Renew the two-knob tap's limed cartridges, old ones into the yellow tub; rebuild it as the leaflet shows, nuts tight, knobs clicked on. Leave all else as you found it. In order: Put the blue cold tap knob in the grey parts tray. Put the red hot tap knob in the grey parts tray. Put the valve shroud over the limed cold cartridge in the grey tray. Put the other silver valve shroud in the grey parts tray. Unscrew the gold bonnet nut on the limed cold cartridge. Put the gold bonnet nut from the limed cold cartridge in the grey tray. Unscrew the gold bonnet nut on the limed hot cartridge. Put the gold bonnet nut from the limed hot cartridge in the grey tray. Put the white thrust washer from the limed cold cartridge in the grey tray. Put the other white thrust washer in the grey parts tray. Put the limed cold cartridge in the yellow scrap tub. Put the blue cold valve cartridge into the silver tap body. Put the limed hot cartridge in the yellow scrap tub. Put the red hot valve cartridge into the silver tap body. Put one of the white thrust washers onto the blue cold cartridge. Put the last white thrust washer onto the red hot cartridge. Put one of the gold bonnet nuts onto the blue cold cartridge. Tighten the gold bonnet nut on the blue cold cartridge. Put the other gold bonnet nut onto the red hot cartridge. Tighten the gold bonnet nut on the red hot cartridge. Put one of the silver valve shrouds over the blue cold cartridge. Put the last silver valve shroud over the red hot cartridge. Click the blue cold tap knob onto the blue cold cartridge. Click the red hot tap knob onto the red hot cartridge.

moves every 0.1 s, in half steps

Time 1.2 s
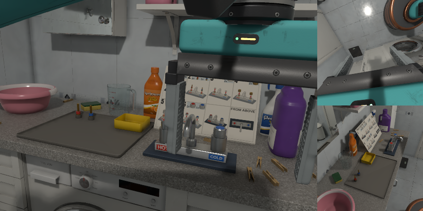C515 R517529305500600500408500540110

R497498499500500500460
R502500519500500500460
R508502549500500500460
R519504588500498500473
R525504618
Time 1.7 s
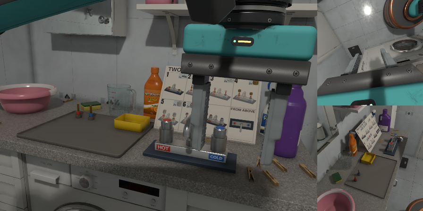C515 R519530313500600500408500540060

R530506633
R530506640502498499500
R531506641502496499500
R531506643
R530506644502496499500
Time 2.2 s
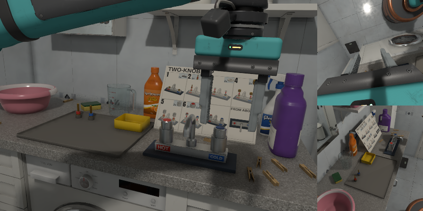C515 R526532342500600499407500538060

R532506645
R531506643502496499500
R533506644
R531506643
R531506645502498499500
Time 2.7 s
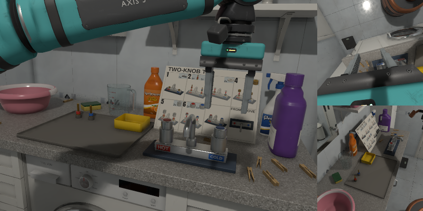C515 R533534371500600499407500536060

R531506645502496499500
R531506645
R532506644502496499500
R532506642
R531506642502496499500
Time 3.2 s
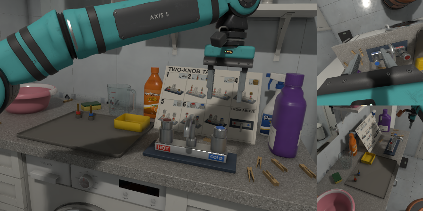C515 R539535398500600500406500534060

R531506642
R530512642
R531520642500498500500
R528536622
R520552593
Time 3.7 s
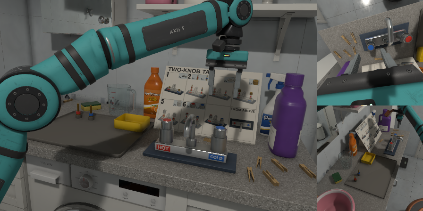C515 R547540429500600499405500532060

R510550554
R502532525
hold
hold
hold
hold
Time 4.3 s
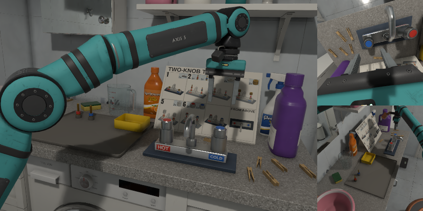C515 R548546433500600500405500532060

hold
hold
R495494498
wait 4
E496508
E485530
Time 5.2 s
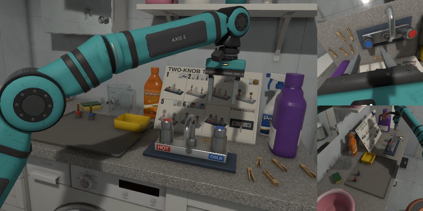C515 R548545433500600500405500532060

E468563
E449598
E435626
E427640
E428639
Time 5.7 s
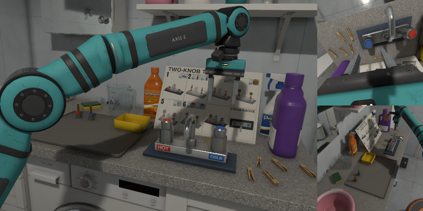C515 R548545433500600500405500532060

E437623
E453592
E472555
hold
hold
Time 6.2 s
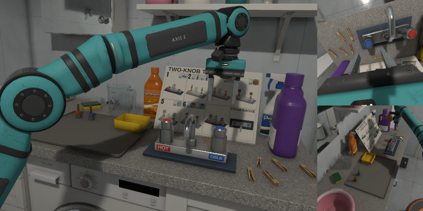C515 R548545433500600500405500532060

hold
hold
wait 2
R498526494
R501558491
R503590490
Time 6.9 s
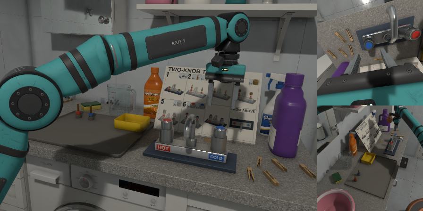C515 R548551433500600500405500532060

R502602493
R499596496
R497582497
R497562497
R497544497
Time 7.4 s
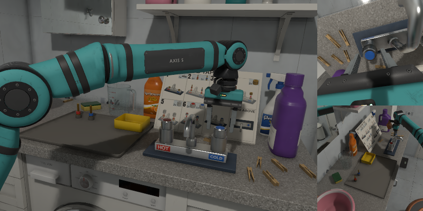C515 R548568432500600499405500532060

R497526499
hold
hold
hold
hold
R497496499500500500470
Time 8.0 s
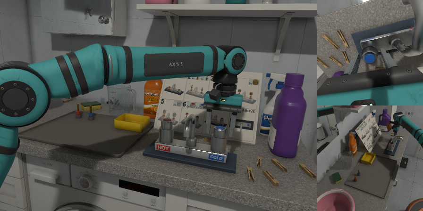C515 R548572432500600500405500532056

hold
hold
hold
R497480499
R497452499
R494412500
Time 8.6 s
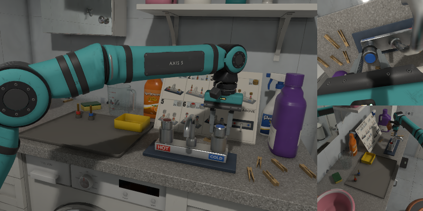C515 R548571432500600500405500532039

R487378505
R463366515
R427378529
R393416545
R369460555
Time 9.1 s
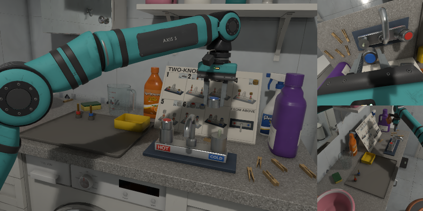C515 R540547436500600500405500532039

R354500562
R351522566
R349530566
R349532564
R351532564
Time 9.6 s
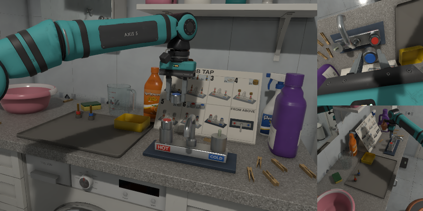C515 R510550449500600499405500532039

R351532564
R351534566
R351538566
R356552562
R370574557
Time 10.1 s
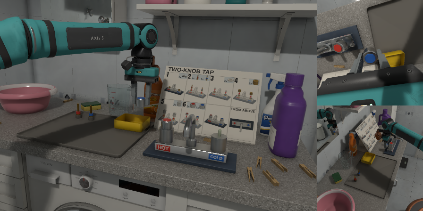C515 R483557461500600499405501532039

R395596544
R426616531
R457616517
R479606507
R492588503
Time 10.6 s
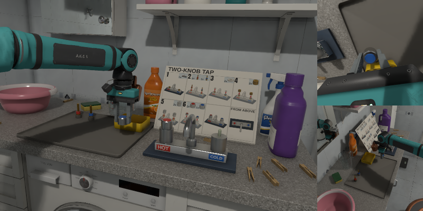C515 R466580469500600499405500532039

R497574499502500499500
R499560498
R499546498
R497530499
R497514499
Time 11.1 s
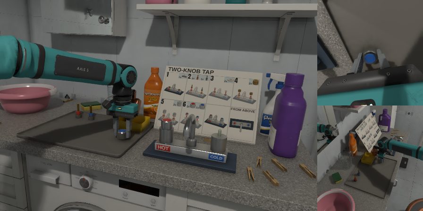C515 R466593469500600500405500532039

hold
hold
hold
R499498498500500500521
hold
R499496498
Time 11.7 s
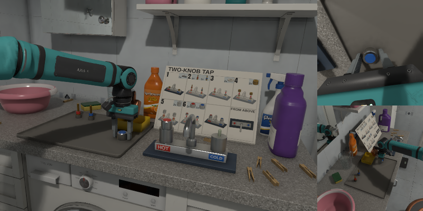C515 R466594469500600500405500532060

hold
R497486499
R497470499
R497444499
R497422499
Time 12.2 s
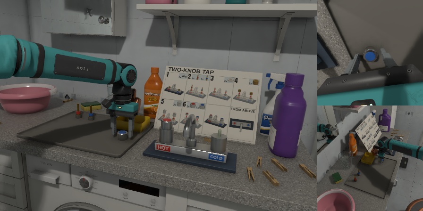C515 R466590469500600500405500532060

R508402493
R525390485
R551392470
R577406455
R600426440
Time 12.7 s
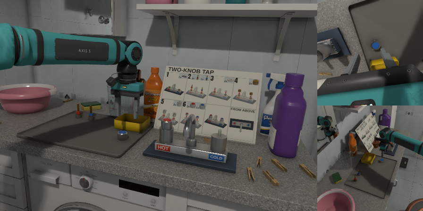C515 R472570466500600500405500532060

R615442433
R620454430
R621462427
R616480431
R605502437
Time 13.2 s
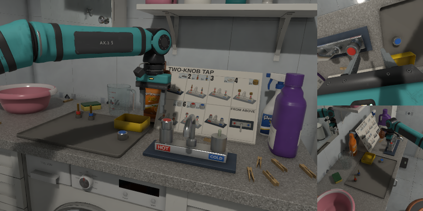C515 R496561452499600500405499532060

R579526452
R545548472
R517552488
R501548496
R497534499
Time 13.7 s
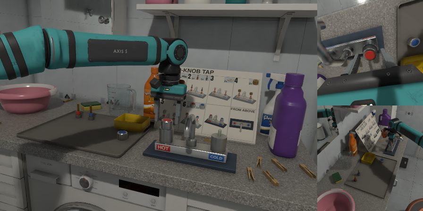C515 R507569446500600500405500532060

hold
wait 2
R497498499
hold
R497498499500500500469
hold
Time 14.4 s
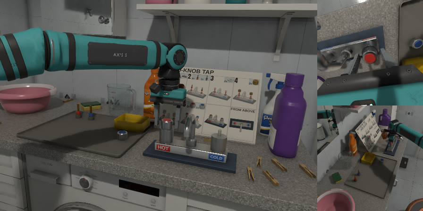C515 R507572446500600500405500532054

hold
hold
R497492499
R497466499
R491440503
R460430518
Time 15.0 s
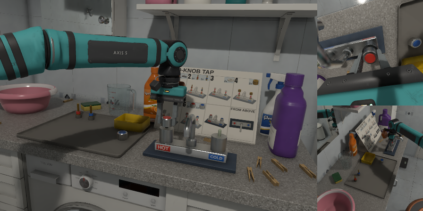C515 R507568446500600500405500532039

R420444538
R383472555
R367496562
R362514566
R360520567
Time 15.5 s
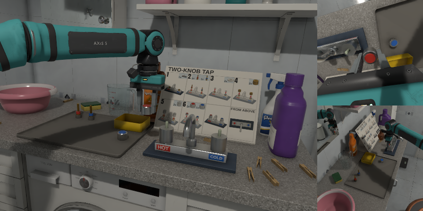C515 R486563456500600499405501532039

R358522567
R358524567
R359532565
R365542563
R385560554
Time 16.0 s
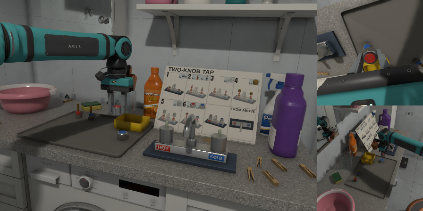C515 R461568469501600499405501532039

R411578543
R445588525
R472586512
R490576501
R497566499
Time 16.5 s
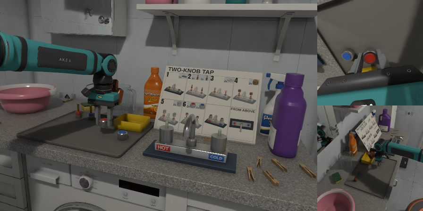C515 R447584476500600500405500532039

R499554498
R499540498
R499522498
hold
hold
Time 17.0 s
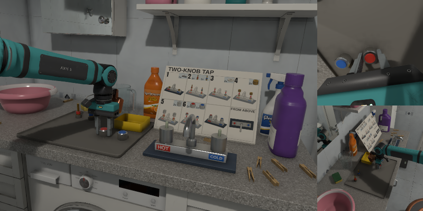C515 R447594476500600500405500532039

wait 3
R500498500
hold
hold
R499498498500500500526
hold
hold
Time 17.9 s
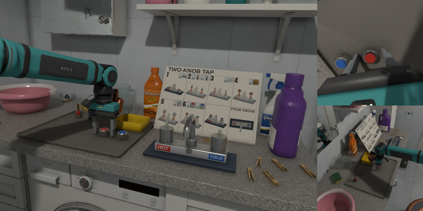C515 R447594476500600500405500532064

hold
R499486498
R499468498
R499444498
R497422499
R505398496
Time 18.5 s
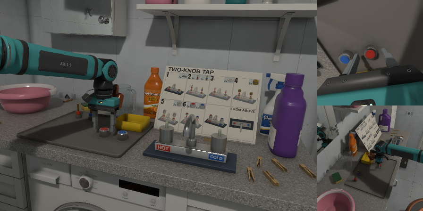C515 R447587476500600500405500532065

R520374489
R549368477
R583380463
R614406449
R636434439
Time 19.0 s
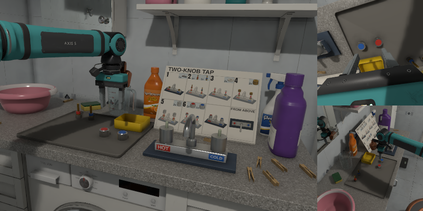C515 R458563471500600500405500532065

R648454433
R652464431
R654468431
R656468432
R656468430
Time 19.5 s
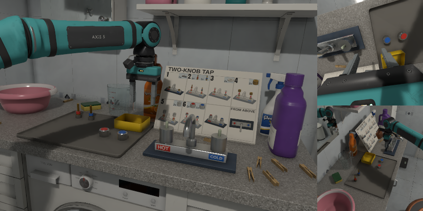C515 R488555458499600500405499532065

R656470432
R654470431
R654470431
R654470431
R654472431
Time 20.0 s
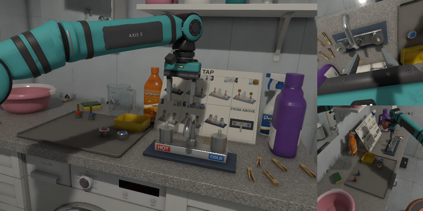C515 R517550446499600500405499532065

R649494435
R639528438
R614568449
R576602463
R540616480
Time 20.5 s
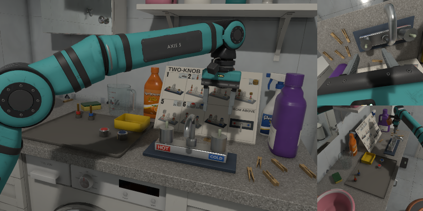C515 R547556433499600500405499532065

R514612491
R503594497
R499572498
R497546499
R497524499
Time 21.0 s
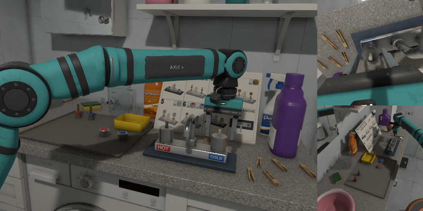C515 R549575432500600500405500532065

hold
hold
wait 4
R496496499
hold
hold
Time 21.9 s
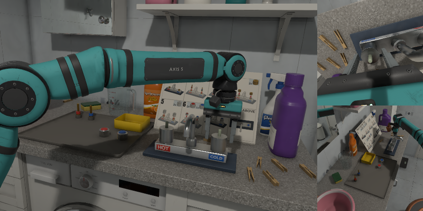C515 R549577432500600500405500532065

R496496499500500500475
hold
hold
hold
R497480499
R497450499
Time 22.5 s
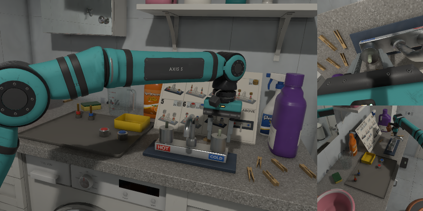C515 R548576432500600500405500532049

R497414499
R497382499
R494362500
R488348502
R462356507
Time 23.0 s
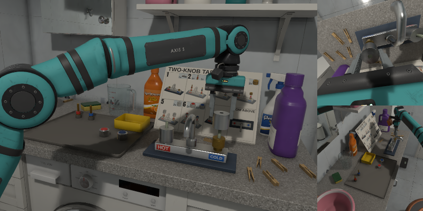C515 R548554432500600500405500532049

R425378515
R386416524
R356460530
R345498534
R341522535
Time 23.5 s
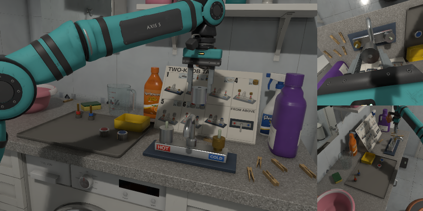C515 R527539437500600499405500532049

R341530535502500499500
R339532536
R338532534
R339532536
R341534535
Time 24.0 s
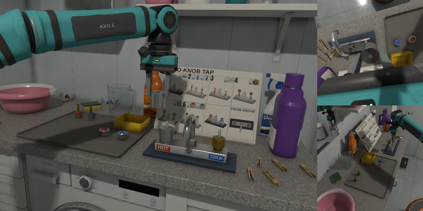C515 R495546445501600500405501532049

R341538535
R348552533
R360574531
R388598525
R422616518
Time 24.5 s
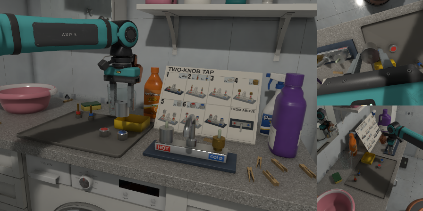C515 R466559451501600500405501532049

R455616509
R480604503
R491586499
R497572499
R497560499
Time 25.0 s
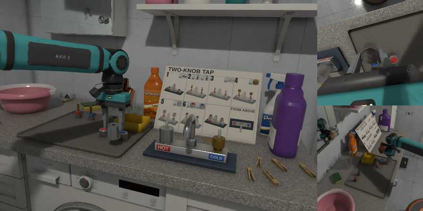C515 R460580453500600500405500532049

R499548498
R499530498
hold
R497504499
hold
hold
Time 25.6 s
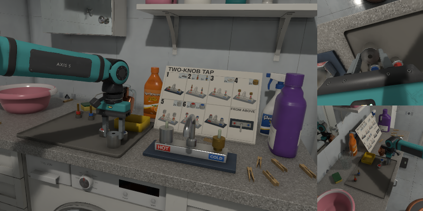C515 R460587453500600500405500532049

R497500499500500500516
hold
R497498499
hold
R499482498
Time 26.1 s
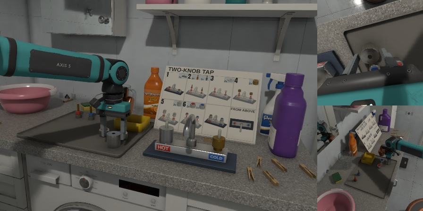C515 R460587453500600500405500532065

R499462498
R516438497
R542418492
R576414489
R602420484
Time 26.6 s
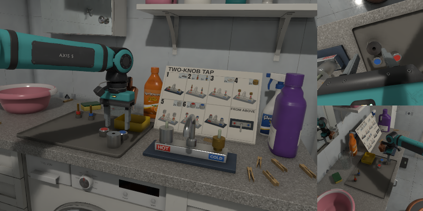C515 R466575452500600500405500532065

R620432480
R628438480
R632444478
R632450478
R624472479
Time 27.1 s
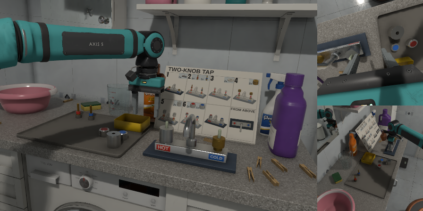C515 R491563448500600500405500532065

R606506483
R578542486
R542568492
R516574497
R502566499
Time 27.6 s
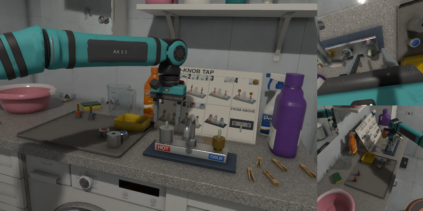C515 R507570446500600500405500532065

R497546499
R497526499
hold
hold
hold
